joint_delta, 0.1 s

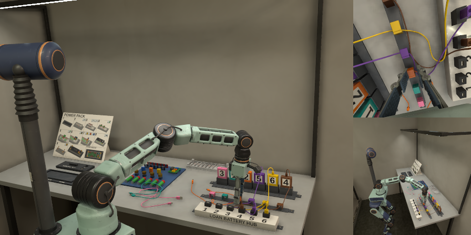R joints -5 75 -61 53 -116 -82 -144, 662 -173 877, -1 10 -99, -98 -21 -1, 29. Torso joints 361. Base. Camera -588 -906 1644, 73 63 -26, 64 -77 -6

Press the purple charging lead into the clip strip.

R500501501500501501500501 B500500500
